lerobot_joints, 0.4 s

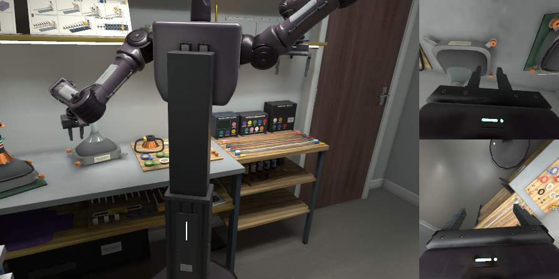R joints 27 134 -4 135 -77 46 139, 285 -361 506, 0 0 -100, 19 98 0, 110. L joints -48 21 65 106 -71 -36 73, 166 605 173, 26 23 -94, -66 75 0, 34. Torso joints 899. Base. Camera -996 -175 661, 93 11 -36, 13 -99 3
{"right_j1.pos": 26.9, "right_j2.pos": 134.5, "right_j3.pos": -4.4, "right_j4.pos": 134.7, "right_j5.pos": -76.7, "right_j6.pos": 46.5, "right_j7.pos": 138.8, "right_grip.pos": 100, "left_j1.pos": -47.9, "left_j2.pos": 21.0, "left_j3.pos": 65.4, "left_j4.pos": 105.9, "left_j5.pos": -70.7, "left_j6.pos": -35.9, "left_j7.pos": 73.4, "left_grip.pos": 31, "t1.pos": 899.1, "forward.pos": 0.0, "left.pos": 0.0, "turn_left.pos": 0.0}

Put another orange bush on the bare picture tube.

{"right_j1.pos": 26.9, "right_j2.pos": 134.5, "right_j3.pos": -4.3, "right_j4.pos": 134.6, "right_j5.pos": -76.8, "right_j6.pos": 46.6, "right_j7.pos": 138.8, "right_grip.pos": 100, "left_j1.pos": -46.5, "left_j2.pos": 20.5, "left_j3.pos": 57.7, "left_j4.pos": 116.0, "left_j5.pos": -72.2, "left_j6.pos": -41.2, "left_j7.pos": 80.9, "left_grip.pos": 31, "t1.pos": 898.2, "forward.pos": 0.1, "left.pos": 0.0, "turn_left.pos": 0.0}
